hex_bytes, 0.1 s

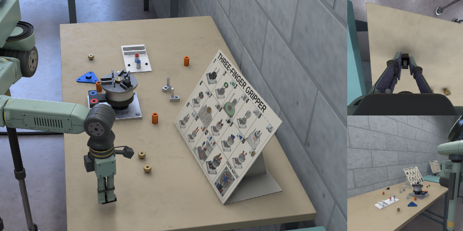R -164 1083 1143, 0 100 -1, -35 1 94, 18. Base. Camera 1139, 1 58 81, 100 -3 0

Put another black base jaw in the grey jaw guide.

7B89097AA8017F681DEB5800800800
